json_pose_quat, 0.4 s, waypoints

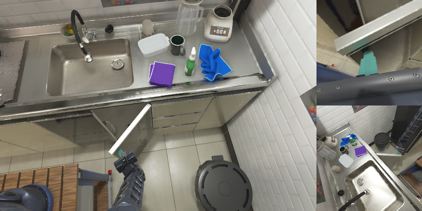R 357 -483 756, 73 38 -57, 46 -89 1, 0. Camera 147 -672 1788, 41 -6 -91, -14 -99 0
{"arm": {"position": [0.357, -0.483, 0.756], "rotation": [0.108, -0.860, -0.211, -0.452], "gripper": 0.000}}

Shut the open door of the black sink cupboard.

{"arm": {"position": [0.454, -0.415, 0.756], "rotation": [0.118, -0.853, -0.224, -0.457]}}
